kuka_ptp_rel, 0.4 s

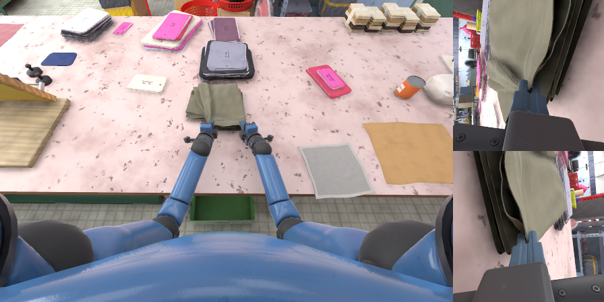R joints -11 6 83 16 -22 -101, 666 -79 62, 89 28 -37, 38 0 92, 3. L joints -17 8 83 -18 -27 -65, 667 75 59, 90 -12 -42, -43 -3 -90, 5. Torso joints 624. Base. Head 0 60. Camera 97 0 784, 50 0 -87, 0 -100 0

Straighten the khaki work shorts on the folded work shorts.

R: PTP_REL {A1 -0.03, A2 -0.01, A3 -0.49, A4 0.28, A5 0.70, A6 -0.50}
R: GRIP(0.0)
L: PTP_REL {A1 0.12, A2 -0.02, A3 -0.51, A4 -0.21, A5 0.77, A6 -0.03}
L: GRIP(0.3)
